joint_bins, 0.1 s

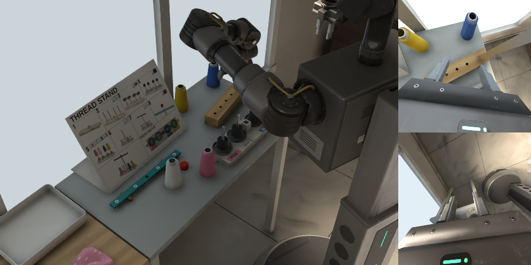R joints 120 37 -127 96 -69 21 -135, 549 -340 254, 0 0 -100, -99 -17 0, 38. L joints 102 9 -118 99 -56 -24 -12, 613 58 166, 52 -10 -85, -17 -98 0, 69. Torso joints 733. Camera -676 965 1309, 63 -38 -68, -51 -86 0

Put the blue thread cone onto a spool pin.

128 128 128 128 128 128 128 89 126 129 124 113 144 135 105 161 128
